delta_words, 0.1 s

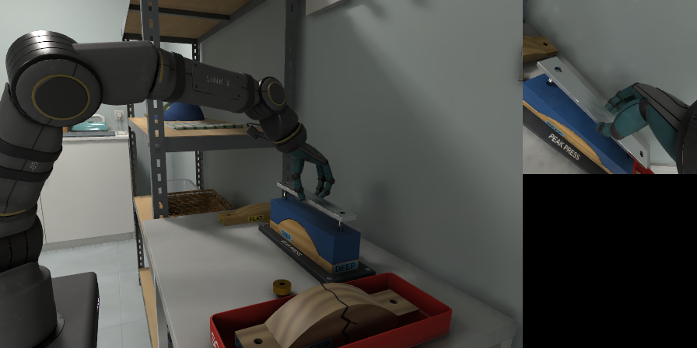R 99 178 664, 2 100 1, 92 -2 40, 25, tips 12 21 104, 17 59 105, 3 59 105. Base. Camera 1118, 0 20 98, 100 -1 0

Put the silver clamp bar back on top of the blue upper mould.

R down 4 tipaway 0 close 15t501519494i500489497m500493498 B500500500
